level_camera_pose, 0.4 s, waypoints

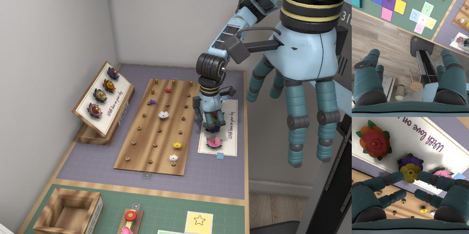R 90 692 828, 0 100 0, 36 0 -93, 22, tips 19 -18 109, 19 20 109, -19 15 107, -19 -15 108. L 138 275 338, 0 100 0, -20 0 98, 112, tips 19 66 131, 19 -66 131, -19 -66 131, -19 66 131. Base. Camera 715, -1 62 78, 100 2 0
R523673457500600500536500407022t500500500i500500500m500500500r500500500 L535569334500600500480500598112t500500500i500500500m500500500r500500500 B500500500

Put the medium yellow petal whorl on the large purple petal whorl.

R523676457500600500536500407007t500503499i500496498r500501499
